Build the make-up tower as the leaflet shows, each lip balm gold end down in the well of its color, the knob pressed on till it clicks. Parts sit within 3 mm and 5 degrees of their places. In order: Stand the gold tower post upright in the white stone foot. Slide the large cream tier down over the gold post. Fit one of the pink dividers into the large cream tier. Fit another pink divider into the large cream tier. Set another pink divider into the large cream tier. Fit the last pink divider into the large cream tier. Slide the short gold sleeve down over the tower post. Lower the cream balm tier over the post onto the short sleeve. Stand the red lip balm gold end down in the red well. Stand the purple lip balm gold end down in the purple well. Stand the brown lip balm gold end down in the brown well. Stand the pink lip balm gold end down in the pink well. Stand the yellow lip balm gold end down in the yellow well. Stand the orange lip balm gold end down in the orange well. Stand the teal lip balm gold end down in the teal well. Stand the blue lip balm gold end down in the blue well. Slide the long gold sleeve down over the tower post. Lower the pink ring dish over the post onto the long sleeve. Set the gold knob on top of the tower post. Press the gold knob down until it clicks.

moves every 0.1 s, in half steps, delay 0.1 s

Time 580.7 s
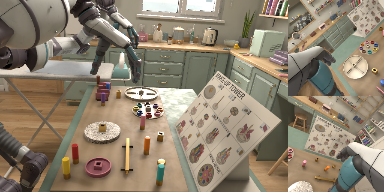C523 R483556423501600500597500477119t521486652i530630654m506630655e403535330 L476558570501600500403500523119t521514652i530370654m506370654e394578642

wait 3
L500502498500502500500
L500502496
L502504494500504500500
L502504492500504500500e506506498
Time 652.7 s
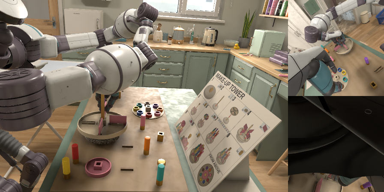C523 R469600449490599498401490514000t521546653i525566655m509556579e438556363 L500570521500600500508500600020t521470653i523414655m509446592e438563619

hold
hold
hold
hold
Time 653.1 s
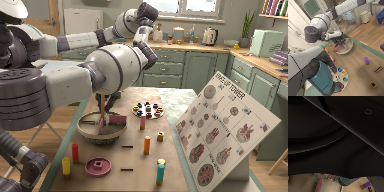C523 R470600449489599498401490514000t521546653i525566655m509556579e438556363 L500570521500600500508500600020t521470653i523414655m509446592e438563619

hold
hold
hold
hold
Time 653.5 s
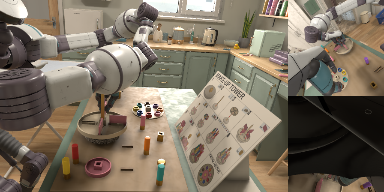C523 R470600449489599498401490514000t521546653i525566655m509556579e438556363 L500570521500600500508500600020t521470653i523414655m509446592e438563619

hold
hold
R500502500500500504500
R502502500500500506500
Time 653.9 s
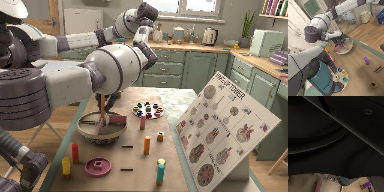C523 R469600449488599498402489514000t521546653i525566655m509556579e438556363 L500569521500600500508500600020t521470653i523414655m509446592e438563619

hold
R500500500500500502500
hold
hold
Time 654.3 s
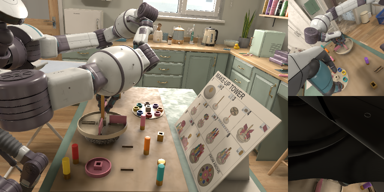C523 R470600449486599498402487514000t521546653i525566655m509556579e438557363 L500570521500600500508500600020t521470653i523414655m509446592e438563619

hold
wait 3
R500502502e502492504
R500506502
R500506500
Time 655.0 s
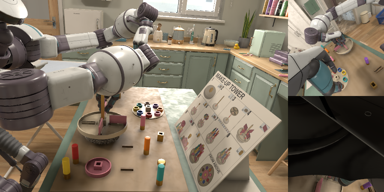C523 R470601450486599498402487514000t521546653i525566655m509556579e438556364 L500569521500600500508500600020t521470653i523414655m509446592e438563619

R500510500
R500510500
R500508500
hold
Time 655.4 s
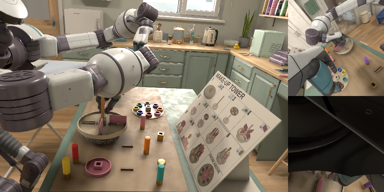C523 R470603450486599498402487514000t521546653i525566655m509556579e438557363 L500570521500600500508500600020t521470653i523414655m509446592e438563619

hold
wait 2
R500504498t501505498i501495498
R500508496502498500500t501500500i500499500
R500508498t500499500i500501500
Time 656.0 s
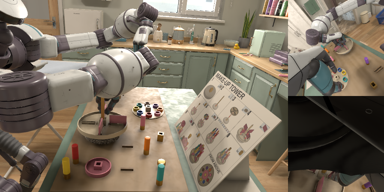C523 R470604449486599499402487513000t521546653i525567655m509556579e438558363 L500570521500600500508500600020t521470653i523414655m509446592e438563619

hold
Rt500499500i500501500
Rt500499500i500501500
Rt500495500i499505500m500500501
Rt501492500i499510499m500499506
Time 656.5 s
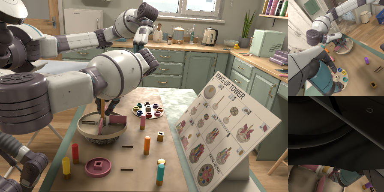C523 R470604449486599499402486513000t521544653i525569656m509556579e438558363 L500570521500600500508500600020t521470653i523414655m509446592e438563619

Rt500493500m500500507
Rt500496500m500497507
Rt500499500m500499507
Rt500501500m500501504
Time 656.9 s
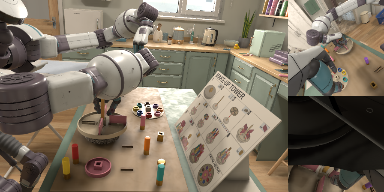C523 R470604449486599499402486513009t521537653i524578655m509554586e438558363 L500570521500600500508500600020t521470653i523414655m509446592e438563619

R500496500m500501504 L498502502t500498500i500501500
R500478500m500500503 L484512514500496500500t500495500i500504500
R500456500t500501500m500500502e498476500 L466524530498494500500
R498438500m500500502e498466502 L446534548496492500500t500496500i501505500
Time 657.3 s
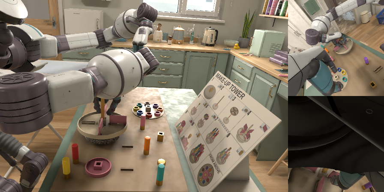C523 R470602449486599499402486513009t521537653i524578655m509555591e438558363 L499571522500600500507500600017t522468653i523415655m509446592e436563621

R498426502e500458508 L434542557496488500500t500497500i501505500
R500416502e498454508 L428548561498486500500t500497500
R500408500e496450508 L425552563498488502500t500501500i500501500
R498406494500504500500e492434508 L425552563496488502500t500496499i500504499m500500499
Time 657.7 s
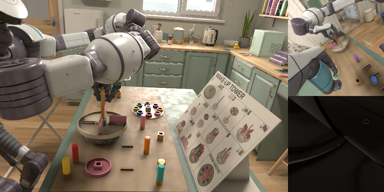C523 R470584449486599499402487513008t521538653i524578655m509555593e438546364 L483581535501600499497501600009t522463653i524421655m509446592e409565638

R498406486498510500500e478422496 L426550563496488502500t500499500i500501500m500500501
R494418466498524500500e462430472 L424550563496488500500i500502500m499500500
R490436446498538498500t500498500i500502500e448458444 L424550561496488500500t500496499i500505499m500500498
R489466430498548498500t500494500i499505500e437484422 L428548557498488502500t500502500i500499500m500500501
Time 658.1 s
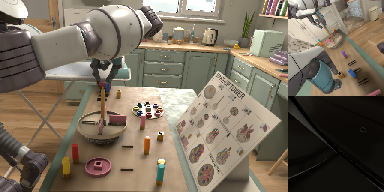C523 R469565444487599500404487526008t521538653i524578655m509555593e430532358 L467593549501600496488505599007t522462653i524423655m508446593e378560646

R489494422498552498500t500492500i499507500e429496413 L436546552498488502500t500497500i500502500m501500500
R489506420496554498500e423500413 L456542538498492502500t499502501i499496501m500500502
R487508424496554498500e419504417 L474538524
R489508426498554498500e415512419 L490524510500498502500i500498500
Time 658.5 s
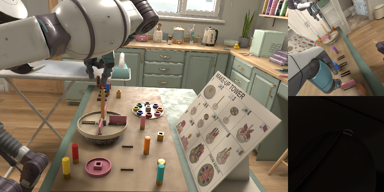C523 R466563428489599502421491561019t521531653i523585655m509555593e413532339 L454602558501600494481506598006t522461653i524424655m509446593e358556648

R491508424498554498500e411510425 L498508502
R489508422496552496500e409512431
R487508424496552496500e410526435
R487506426498554496500e410536439
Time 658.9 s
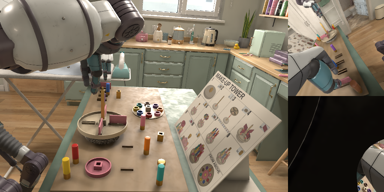C523 R464565411493600503452494588019t521530653i523585655m509555593e394536324 L454605559501600494480506598008t521462653i524422655m509446593e358556648

R487506424498554498500
R487508424496554498500
R487508424496554496500
R487508426496552496500e406518465
